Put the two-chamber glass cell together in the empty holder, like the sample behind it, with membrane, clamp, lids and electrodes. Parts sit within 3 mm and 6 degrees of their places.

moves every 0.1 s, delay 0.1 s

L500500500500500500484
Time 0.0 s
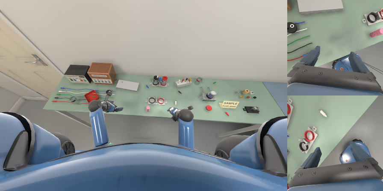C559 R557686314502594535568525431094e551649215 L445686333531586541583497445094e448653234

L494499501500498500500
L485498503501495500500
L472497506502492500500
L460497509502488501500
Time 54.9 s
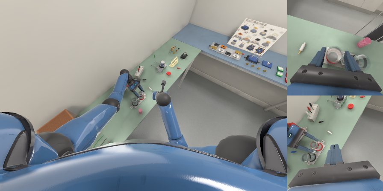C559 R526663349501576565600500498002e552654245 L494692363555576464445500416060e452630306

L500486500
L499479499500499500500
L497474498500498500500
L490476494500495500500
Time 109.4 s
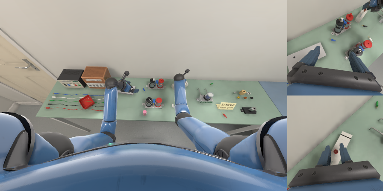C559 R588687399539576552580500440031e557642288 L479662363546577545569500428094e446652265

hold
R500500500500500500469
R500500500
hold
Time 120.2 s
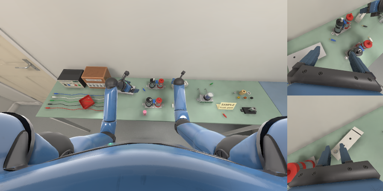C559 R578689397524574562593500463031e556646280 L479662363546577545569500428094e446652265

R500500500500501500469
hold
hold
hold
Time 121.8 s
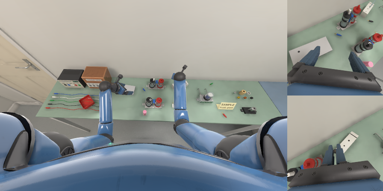C559 R573670393527574561591500459013e555646280 L466671363547576545569500428094e444652262

R462478473500510500500 L494503500
R461479472499510500500
R461479472499510500500
R461478472500510500500
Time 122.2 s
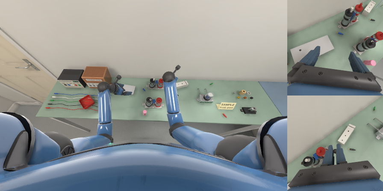C559 R556660381536574557584500446013e548648276 L464672364547576545569500428094e444652262

R461479472500510500500
R462479473500510500500
R464480475500510500500
R468483477499509500500
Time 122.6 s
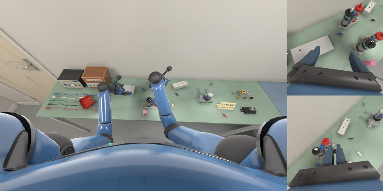C559 R539651369544574551575500434013e541647275 L464672364547576545569500428094e444652262

R477487483499506500500
R485491490500504500500
R493496495
hold
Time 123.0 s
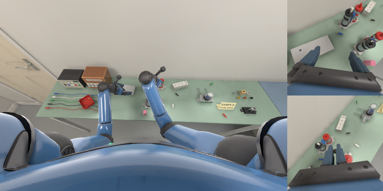C559 R530645362548574547570500428013e535646276 L465672364547576545569500428094e444652262

R500500500
hold
hold
B499506495
B498516486
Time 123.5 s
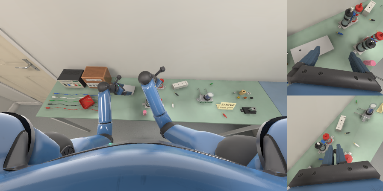C559 R529646362548574547569500428013e534645276 L464672364547576545569500428094e444652262

B497526476
L496500499500500500500 B497535468
B496542463
B496546459
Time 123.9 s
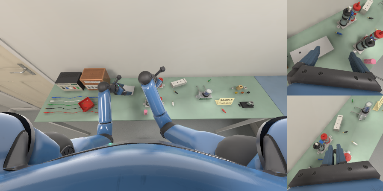C559 R529646362548574547570500428013e533645276 L464672363546577545569500428094e442652262

B496547458
B496545460
B496539464
B497532469
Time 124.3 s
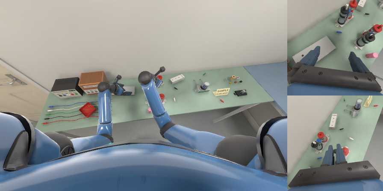C559 R530645362549574547570500428013e535645277 L465672364546577545569500428094e444652262

B498523477
B498514487
B499505495
B497506494
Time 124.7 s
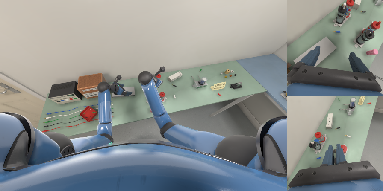C559 R530645362549574547570500428013e535645276 L465672363546577545569500428094e445652262

B494514486
B490525477
B487533470
B485538465
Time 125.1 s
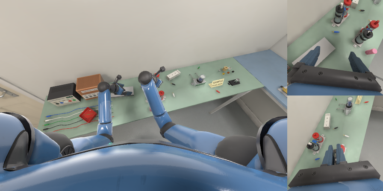C559 R529646362548574546569500428013e531645275 L463672363546577544569500428094e441652261

B485541462
B485542461
B485540461
B487536464
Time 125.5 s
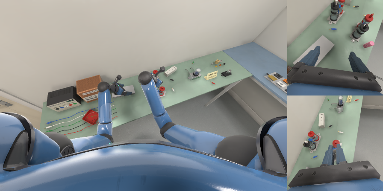C559 R530645363549574547570500428013e535646277 L465672364546577545569500428094e445652262

B489531470
B491524477
B493515485
B497507493
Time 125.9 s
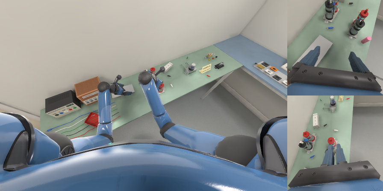C559 R530645362548574547570500428013e534645276 L465672364546577545569500428094e443652262

hold
hold
hold
hold
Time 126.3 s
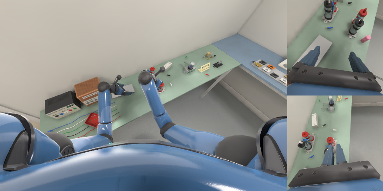C559 R529646362548574547570500428013e534645276 L464672363546577545569500428094e443652262

R497499499500500500500
hold
R500499499
hold
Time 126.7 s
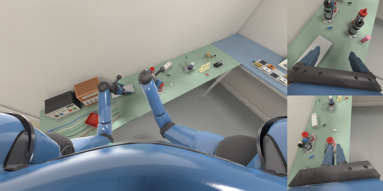C559 R529646362548574547570500428013e534645277 L465672363546577545569500428094e444652262

hold
R496503504500502500500
R489507507500504500500
R483511512500505500500
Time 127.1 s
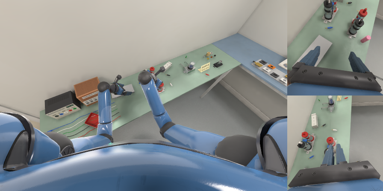C559 R529646362548574546569500428013e533645277 L464672363546577545569500428094e443652262

R479514515500507500500
R478514516500508500500
R480514515500507501500
R485511511500505501500
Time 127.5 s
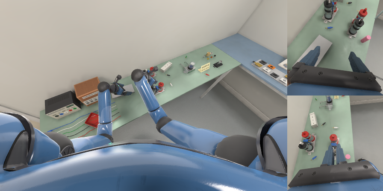C559 R521652369554574540561499420013e528641283 L465672363546577545569500428094e444652262

R490506507500503501500
R495502503
hold
hold
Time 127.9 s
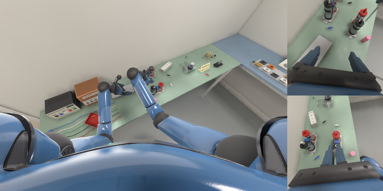C559 R516655373555575537556500417013e524637287 L465672363546577545569500428094e444652261

hold
hold
hold
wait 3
R507501505
